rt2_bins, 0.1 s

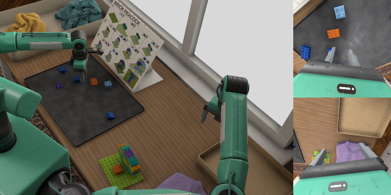R 623 -416 279, 0 0 -100, 0 -100 0, 110. L 652 273 82, 3 -5 -100, -85 -53 0, 43. Camera -204 -578 1225, 60 34 -73, 58 -81 10

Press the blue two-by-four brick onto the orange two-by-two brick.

0 128 128 128 128 128 128 0 138 143 127 131 129 122 154
